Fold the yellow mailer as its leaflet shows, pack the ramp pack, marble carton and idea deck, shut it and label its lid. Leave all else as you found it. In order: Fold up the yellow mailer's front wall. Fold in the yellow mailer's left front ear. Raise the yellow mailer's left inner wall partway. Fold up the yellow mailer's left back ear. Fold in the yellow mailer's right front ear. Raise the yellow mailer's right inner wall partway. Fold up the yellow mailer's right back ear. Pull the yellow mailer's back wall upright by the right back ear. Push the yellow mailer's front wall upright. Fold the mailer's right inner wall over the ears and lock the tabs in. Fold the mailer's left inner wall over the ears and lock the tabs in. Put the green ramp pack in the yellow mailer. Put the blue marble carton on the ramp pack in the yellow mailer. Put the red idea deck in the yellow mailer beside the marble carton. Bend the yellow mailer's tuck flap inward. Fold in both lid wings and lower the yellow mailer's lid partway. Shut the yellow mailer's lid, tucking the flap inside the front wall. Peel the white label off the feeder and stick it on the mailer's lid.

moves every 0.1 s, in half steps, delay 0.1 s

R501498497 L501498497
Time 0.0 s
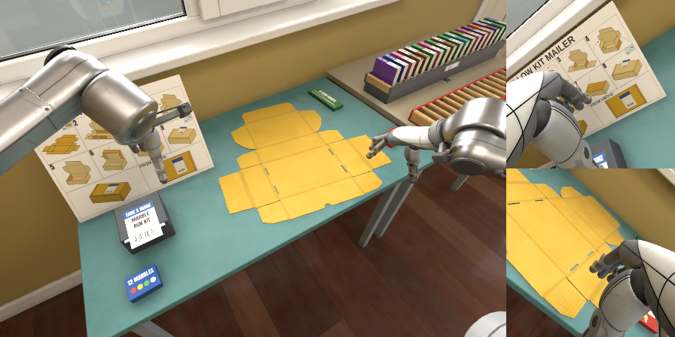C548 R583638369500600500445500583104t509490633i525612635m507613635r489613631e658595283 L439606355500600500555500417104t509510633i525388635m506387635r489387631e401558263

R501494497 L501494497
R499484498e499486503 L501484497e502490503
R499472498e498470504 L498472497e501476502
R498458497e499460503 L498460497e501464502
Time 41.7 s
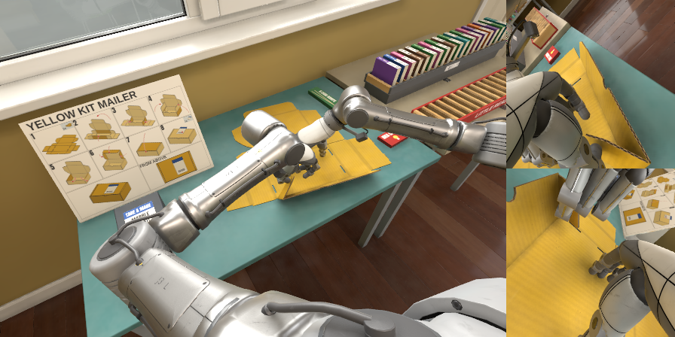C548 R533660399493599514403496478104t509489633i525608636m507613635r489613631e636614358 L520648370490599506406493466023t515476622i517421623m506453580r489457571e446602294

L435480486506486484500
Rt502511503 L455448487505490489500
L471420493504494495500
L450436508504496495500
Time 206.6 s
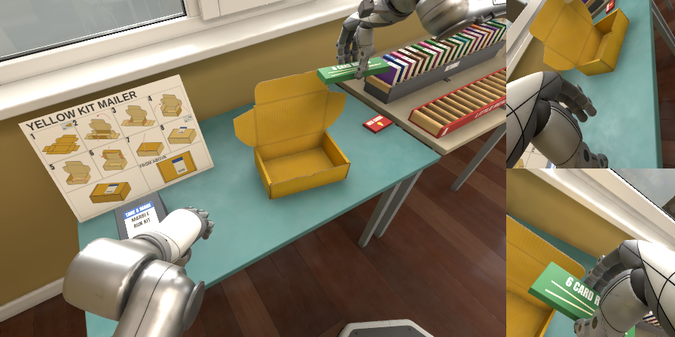C548 R551583397499600500475500597043t513519634i525578635m507578635r489578631e645550391 L462625310483597517454507412055t513485634i524414635m506414635r489414631e452585194

R449602486500498500500t499517497
R451600485t499517497
R452598482t499517497
R452600482t499517497e451566495
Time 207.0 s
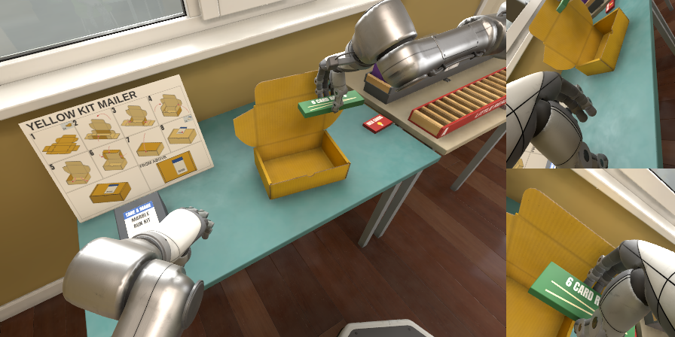C548 R541604394500600500474500597043t513519634i525578635m507578635r489578631e635565393 L461625311483597517454507412055t513485634i524414635m506414635r489414631e452586194

R453600484t499517497
R455598487t499517497
R458598488500498500500t499517497
R467594491t499517497
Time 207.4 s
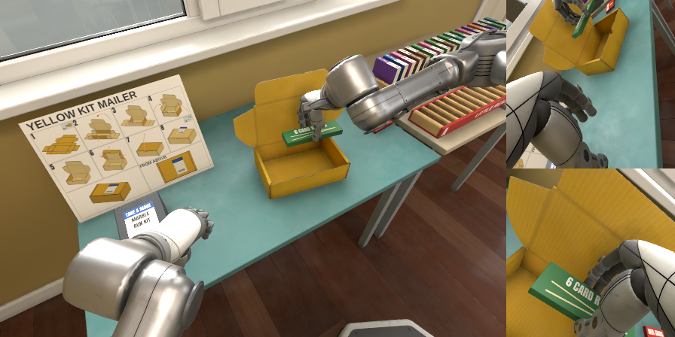C548 R531626391500600500474500597043t513519634i525578635m507578635r489578631e625579391 L461625310483597517454507412055t513485634i524414635m506414635r489414631e452586194

R481588496t499517497e482546484
R491584501t499517497e494540485
R499580506t499517497e499538484
R501572504t499517497e500534486
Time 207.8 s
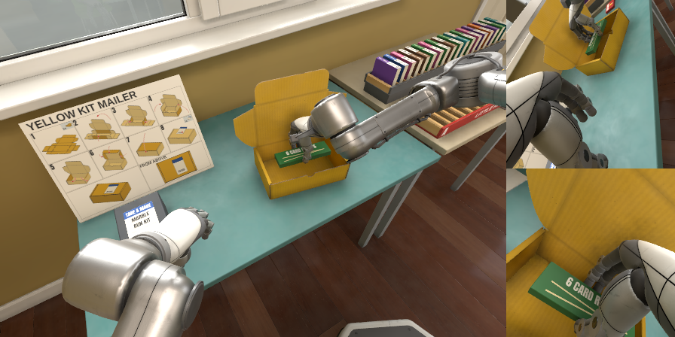C548 R527644391501600500473501596043t513519634i525578635m507578635r489578631e620589387 L461625310483597517454507412055t513485634i524414635m506414635r489414631e452585194

R501558504t499517497
R501544502t499517497
R503534501t499517497
R503520501t499517497
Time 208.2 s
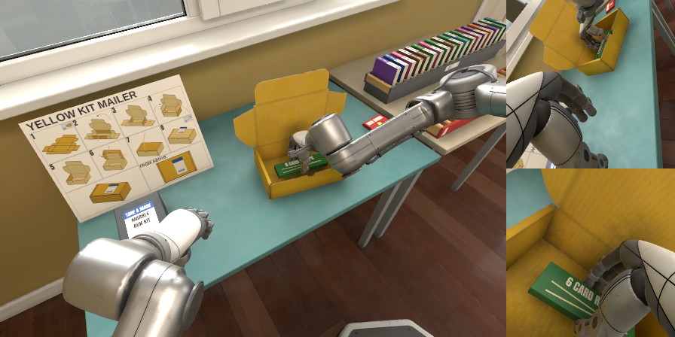C548 R526656391501600500473500596043t513519634i525578635m507578635r489578631e621595385 L461625310483597517454507412055t513485634i524414635m506414635r489414631e452585194

Rt499517497
R502498499t499517497
Rt499517497
Rt499517497
Rt499517497
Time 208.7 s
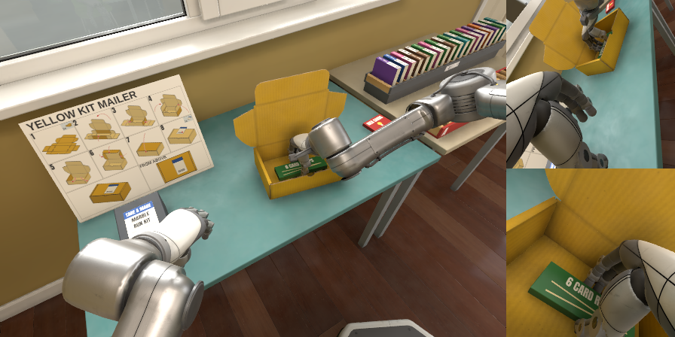C548 R527658391500600500473500596043t513519634i525578635m507578635r489578631e621597384 L461625310483597517454507412055t513485634i524414635m506414635r489414631e452585194

Rt499517497
R503498501t499517497
Rt499517497
Rt499517497
Rt499517497
Rt499517497
Rt499512498i500493499m500497499r500498500 L497500499500496500500t500502500i500497500m500498500r500497500
R500496500t500504500i500498500m500499500r500499500 L483502497500484493500t499506500i500494500m500494500r500494500
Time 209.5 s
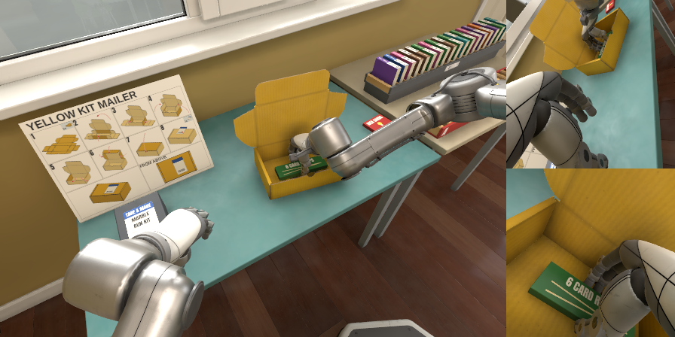C548 R527658392500600500473500596043t513519634i525578635m507578635r489578631e621597384 L461625310483597517454507412055t513485634i524414635m506414635r489414631e452585194

R500494500t500499500i500501500m500501500r500501500 L469504497499472488500t499509500i500491500m500491500r500491500
R502492499 L461506495500466486500t498510500i500490500m500490500r500490500
Ri500501500m500501500r500501500 L461506495500464486500t499507500m500492500r500492500
R502494499t500500499i500501500m500501500r500501500 L461508495500464486500t499504500i500496500m500496500
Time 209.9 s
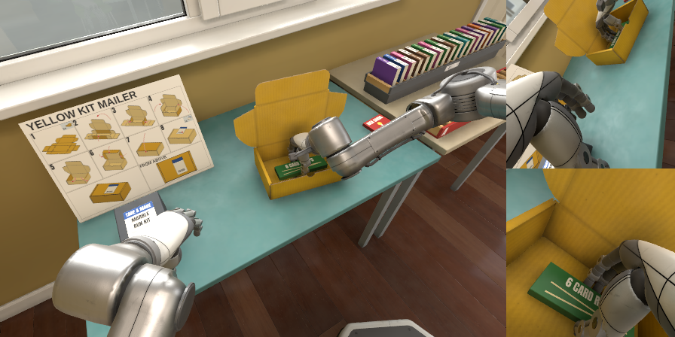C548 R527658392500600500473500596046t513517634i525579635m507580636r488580631e621596384 L456627310487598514470510405073t511493634i525404635m507404635r489404631e453587192

R501486497t500497500i500503500m500503500r500503500 L462506497498466487500
R503458493t499494500i500507500m500508500r500508500 L461508495498466487500
R505430489t499492500i500510500m500511500r500511500e498468516 L462508494498464487500
R505416487t499491500i500512500m500511500r500512500e495460518 L462506494500464486500
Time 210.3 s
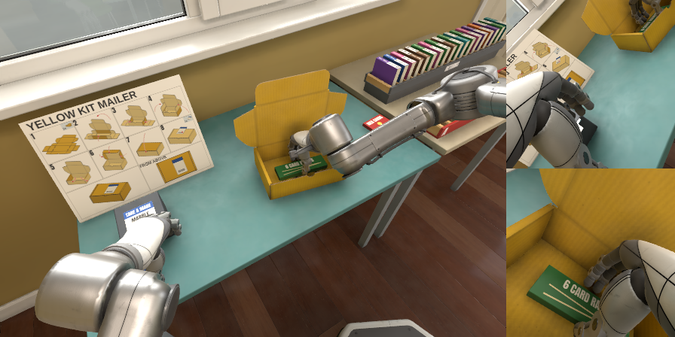C548 R527654391500600500473500596053t513514634i525583635m507584636r488584631e621595385 L447629309495599511496511401081t511498634i525401635m507401635r489400631e454591192

R507414488t498491500i500511500m500511500r500511500e497460517 L463506496501466487500
R517416493t498490500i500511500m500510500r500511500e508458516 L461508495499464488500
R536424502500496500500t499492500i500509500m500509500r500509500 L461508495498464487500
R565450521500494500500t499496500 L461506495500466486500
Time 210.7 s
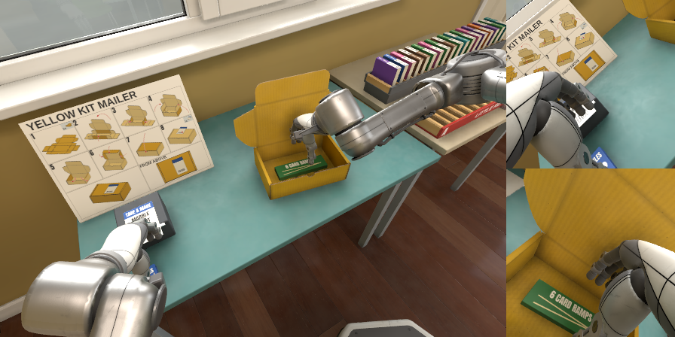C548 R529636389500600500473500596080t511502634i525598635m507599636r488599632e622586388 L439631308503599510523509403081t511498634i525401635m507401635r489400631e456594192

R591474537500492500500 L461506495500466486500
R604490546499490498500 L463508496498464487500
R605494547499490498500e616434489 L463512496499466488500
R603496548500490500500 L465522495499468488500
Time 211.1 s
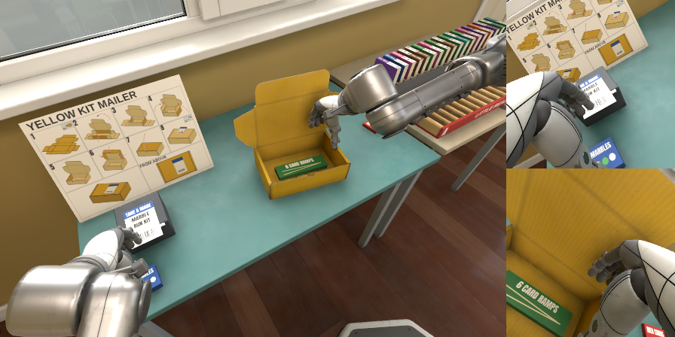C548 R545630396500600500468500595090t510498634i525604635m507604636r488604632e642577389 L431632308512599511548504412081t511498634i525401635m507401635r489400631e457597194

R602494547500490500500 L469526494499472491500
R604494546500490500500m500500499 L482518495499484496500
R605494547500490500500
R605494547500490500500
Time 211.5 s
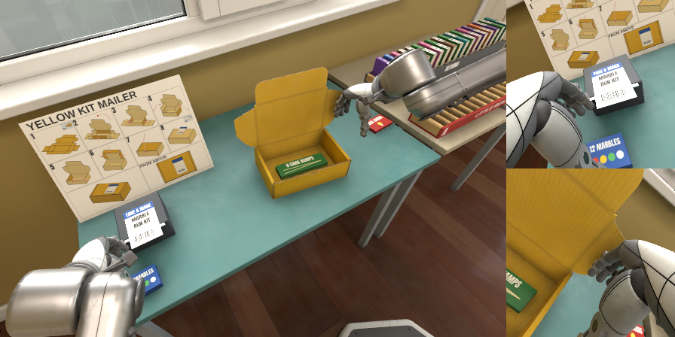C548 R566629406500600500460500592090t510498634i525604635m507604636r488604632e665560383 L425637307516598514564500423081t511498634i525401635m507401635r489400631e458600196

R604496546500490500500
R600496548500490500500
R596500556500492500500
R583506569500494500500
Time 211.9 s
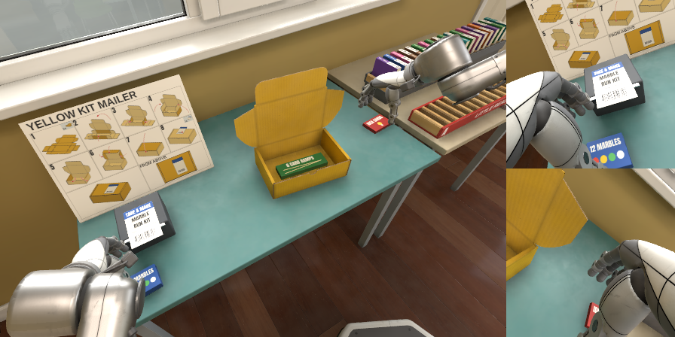C548 R588628416500600500453500589090t510498634i525604635m507604635r488604632e679541374 L425637307516598514564500423081t511498634i525401635m507401635r489400631e458600196

R566516583500494500500
R543524594
R523526591
R508518555
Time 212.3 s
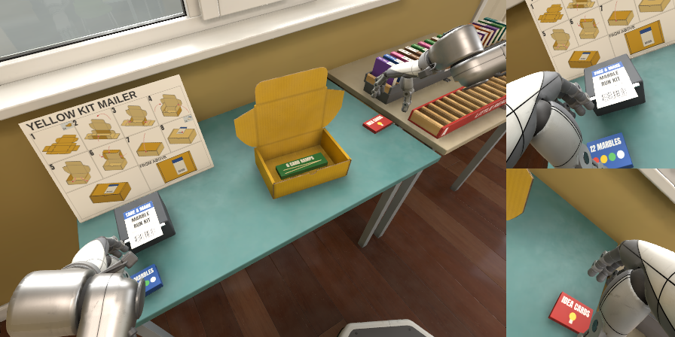C548 R602632434500600500449501586090t510498634i525604635m507604635r488604632e681537371 L425637307516598514564501423081t511498634i525401635m507401635r489400631e458600196

R502504518
hold
R498496494
hold
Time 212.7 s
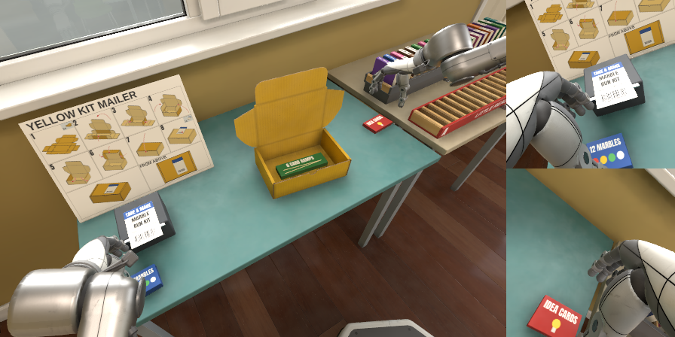C548 R604634441500600500450500586090t510498634i525604635m507604635r488604632e680541373 L425637307516598514564500423081t511498634i525401635m507401635r489400631e458600196

hold
R498500497
L499498498
R499498496
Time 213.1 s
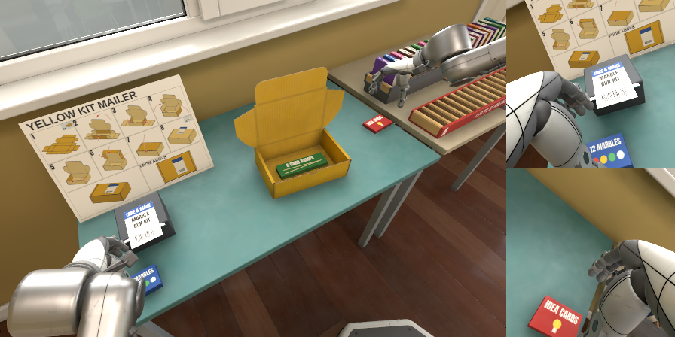C548 R603634441500600500450500586090t510498634i525604635m507604635r488604632e680541373 L425637307516598514564500423081t511498634i525401635m507401635r489400631e458600196

hold
hold
L494524492
L491550487500498500500
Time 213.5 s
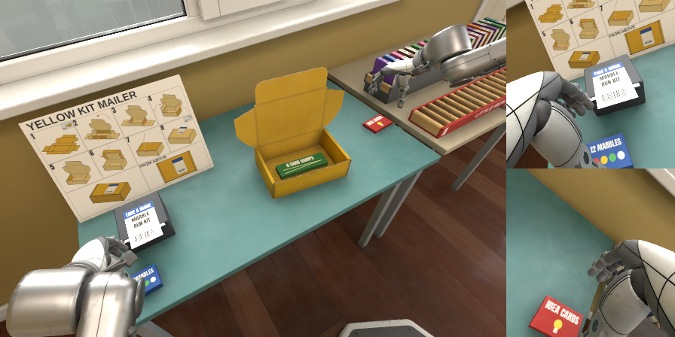C548 R603634441500600500450500586090t510498634i525604635m507604635r488604632e680541373 L425637307516598514564501423081t511498634i525401635m507401635r489400631e458600196

L493562490
L498558494
L503556498
L503554498
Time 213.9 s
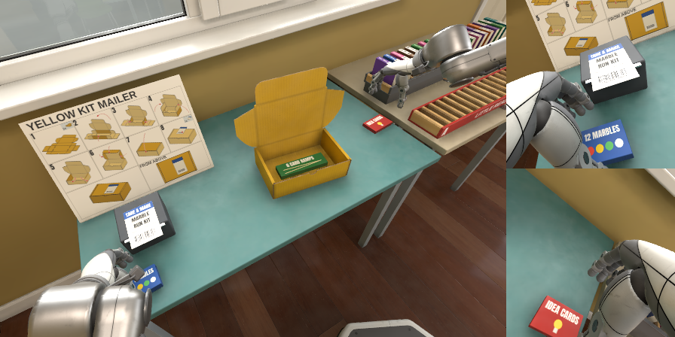C548 R603634441500600500450500586090t510498634i525604635m507604635r488604632e680541373 L424650306516598513564500423081t511498634i525400635m507401635r489400631e461605195

L503546498
L502532499
L501516497
hold
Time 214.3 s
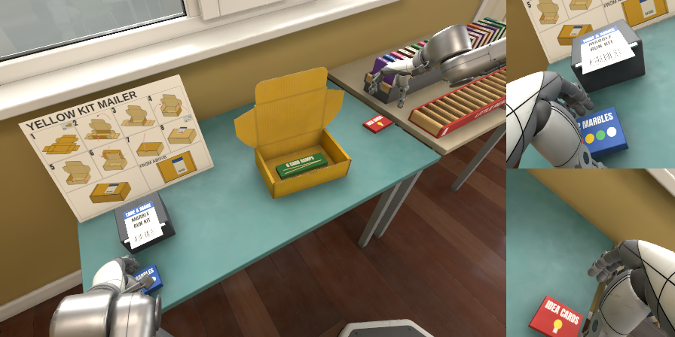C548 R603634441500600500450500586090t510498634i525604635m507604635r488604632e680541373 L424658306516598513564500423081t511498634i525400635m507401635r489400631e464610196

hold
hold
L501498497500504500500t501497500i500504500m500504500r500504500
L501498497500506500500t501495500i500506500m500505500r500506500
Li500506500m500505500
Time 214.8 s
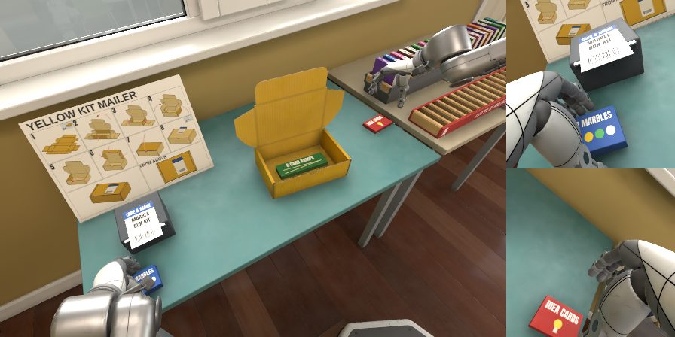C548 R603634441500600500450500586090t510498634i525604635m507604635r488604632e680541373 L424659306516598513563500422077t511496634i525403635m507403635r489402631e464610196

Lt501495500i500506500m500505500r500505500
Lt501496500i500506500m500505500r500505500
Lt501496500i500505500m500505500r500505500
Lt501496500i500505500m500505500r500505500
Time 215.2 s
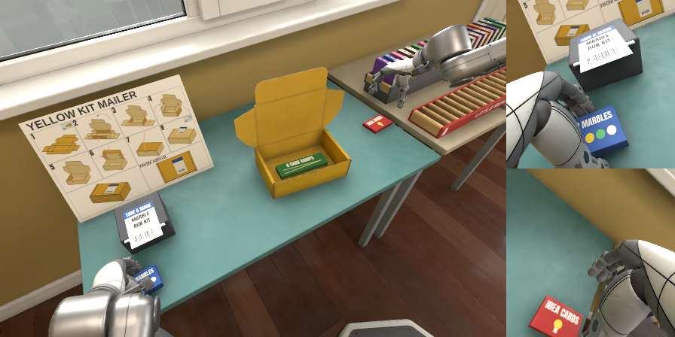C548 R603634441500600500450500586090t510498634i525604635m507604635r488604632e680541373 L424659305516598513562500422064t512490634i525411635m506409635r489409631e464609196

L501500497t501495500i500505500m500505500r500505500
Lt501496500i500505500m500505500r500505500
Lt501496500i500505500m500505500r500505500
Lt500501500i501500500m500505500r500505500
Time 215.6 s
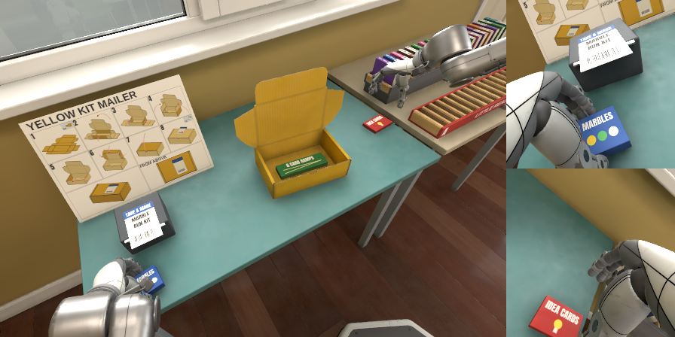C548 R603634441500600500450500586090t510498634i525604635m507604635r488604632e680541373 L424659305516598513562500422054t513486634i525417635m506415635r489415631e464609196

Lt500496500i500501500m500500499r499500500
Lt501488499i500505499m500500499r500501500
Lt501481498i499508499m500502500
L499494498t501482498i499509499m500504500
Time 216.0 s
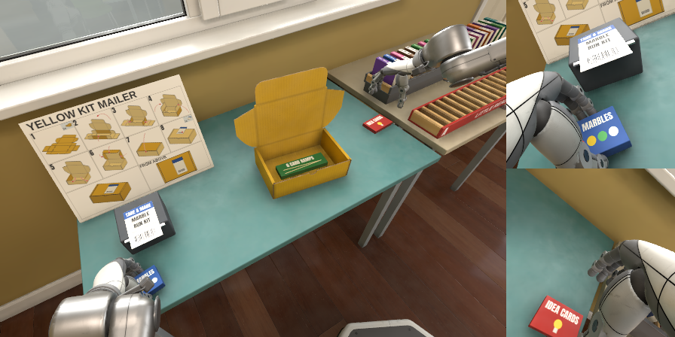C548 R603634441500600500450500586090t510498634i525604635m507604635r488604632e680541373 L424659305516598513562500422052t513485634i525418635m506416635r489415631e464609196

L501476497t501482497i499511498m500506499r500503500
L502452496t501483498m500507499
L506422491t501483498
L509404489500502500500t501482498i499510499m500506499
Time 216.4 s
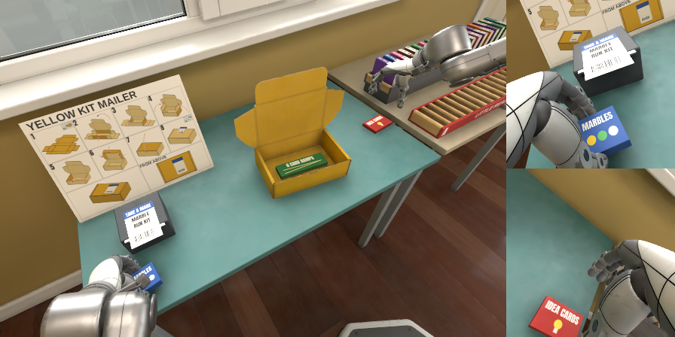C548 R603634441500600500450500586090t510498634i525604635m507604635r488604632e680541373 L424652305516598513562500422051t513484634i525418635m507417635r489416631e463608195

L518400498t501482497m500505499
L530408516498504501500t501481497
L546438543497508502500t501482497e479478541
L559470566498510504500t501482497e488496564
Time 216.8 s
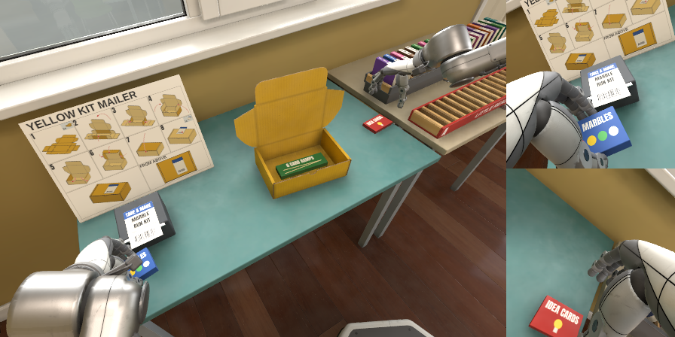C548 R603634441500600500450500586090t510498634i525604635m507604635r488604632e680541373 L429633307515598512561501420051t513484634i525418635m507417635r489416632e458600194

L566490579496512505500t501482497
L565496581496510505500t501482497
L565498581497510507500t500482497
L567498580499512506500t500482497
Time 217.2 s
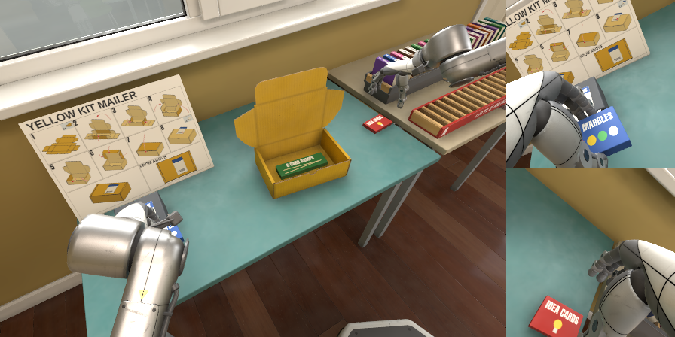C548 R603634441500600500450500586090t510498634i525604635m507604635r488604632e680541373 L442631323512599508554500416051t513484634i525418636m507417635r489416632e457601209

L567496580499512506500t500482497
L565496581497510507500t500482497
L565498581497510507500t500482497r500503499
L566498579497512507500t500482497
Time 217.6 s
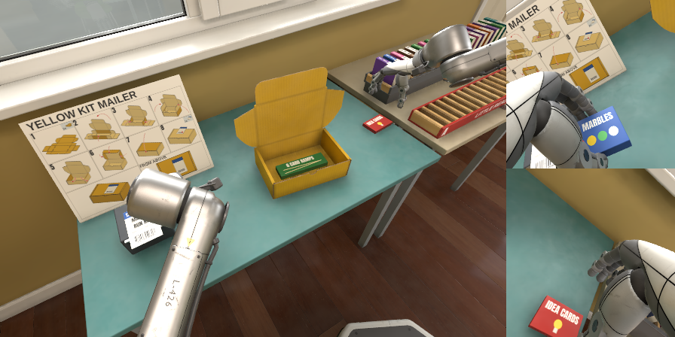C548 R603634441500600500450500586090t510498634i525604635m507604635r488604632e680541373 L454631339509599506548501412051t513484634i525418636m507417635r489416632e460602227

L566498579499512506500t500482497
L567496580499510506500t500482497e526488588
L566496579499510506500t500482497r500502500
L564496580497510507500t500482497
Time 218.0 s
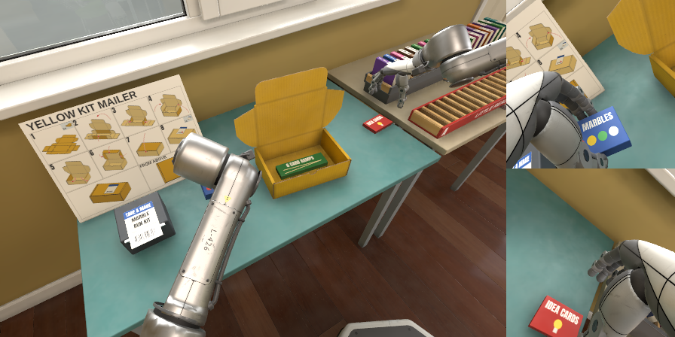C548 R603634441500600500450500586090t510498634i525604635m507604635r488604632e680541373 L468632356505600503541500409051t513484634i525418636m507417635r489416631e465601245

L564498580497510507500t500482497
L561496575499510506500t500482497
L540496545t500482497
L515496514501502502500t500482497
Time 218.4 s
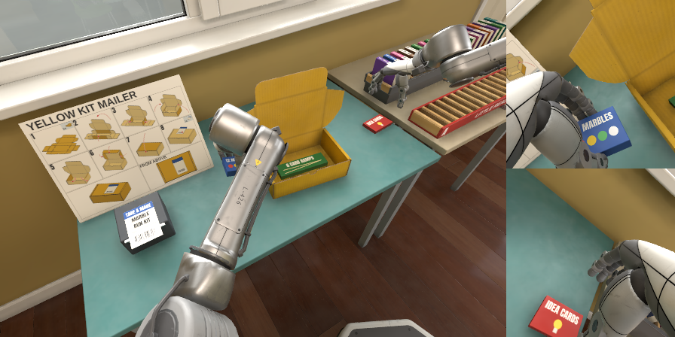C548 R603634441500600500450500586090t510498634i525604635m507604635r488604632e680541373 L482631375500600500533499406051t513484634i525418636m507417635r489416631e473598263

Lt500482497
Lt500482497
Lt499482497
Lt499482497
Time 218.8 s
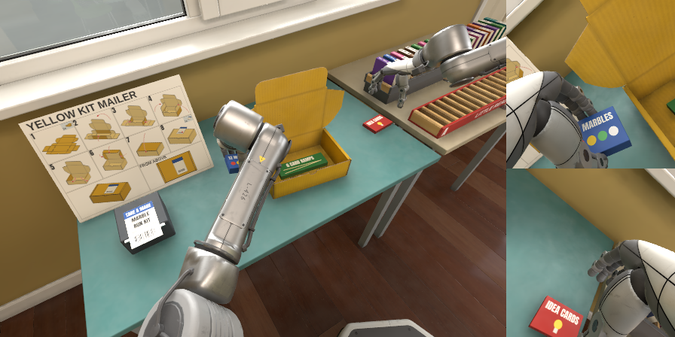C548 R603634441500600500450500586090t510498634i525604635m507604635r488604632e680541373 L483631375500600500533500406051t513484634i525418636m507417635r489416631e474597265

R501498497 L522498504502502496500t499482497
L557500517505502489500t499482497
L586500526504502485500t499482497i500510498
L592500529506500484500t499482497e541510535
